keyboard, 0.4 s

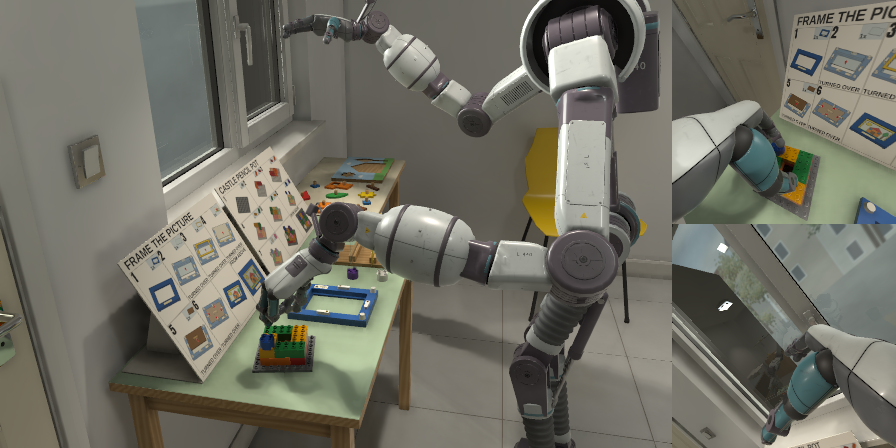R -93 162 1891, -51 21 -83, -86 -19 48, 119, tips 21 -14 152, 30 130 154, 6 130 155. L -135 665 1112, -15 94 31, 78 -8 62, 32, tips 21 -22 153, 22 -95 155, 8 -55 93. Camera 1510, -1 38 92, 100 3 0

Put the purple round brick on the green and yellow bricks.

L> d41 w94 k1 e16 j1 z6
